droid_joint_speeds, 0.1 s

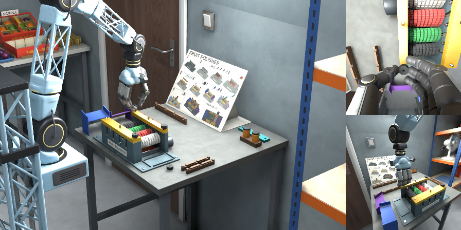R joints -7 9 6 121 -2 50 -159, 548 110 149, -1 -1 -100, -99 11 1, 21, tips 0 -22 176, 30 14 176, 0 22 178, -30 14 177. Torso joints 387. Base. Camera -761 -1801 1104, 57 72 -40, 78 -62 0

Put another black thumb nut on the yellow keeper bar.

[0.00, -0.03, 0.00, 0.04, 0.00, -0.01, 0.00, 0.96, 0.000, 0.000, 0.000, 0.000, 0.000, 0.000, 0.000, 0.000, 0.000, 0.000, 0.000, 0.000, 0.000, 0.000, 0.000, 0.00]
